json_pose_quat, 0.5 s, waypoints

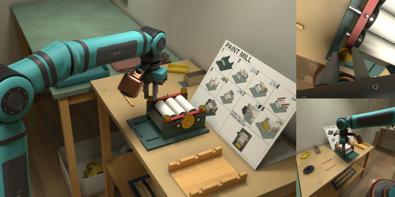R 555 365 112, 0 0 -100, 78 -63 0, 23. Camera 280 -737 844, 20 81 -55, 97 -23 1
{"arm": {"position": [0.555, 0.365, 0.112], "rotation": [0.000, 0.903, 0.431, 0.001], "gripper": 0.023}}

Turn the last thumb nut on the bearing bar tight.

{"arm": {"position": [0.555, 0.366, 0.110], "rotation": [0.001, 0.905, 0.425, 0.001], "gripper": 0.035}}
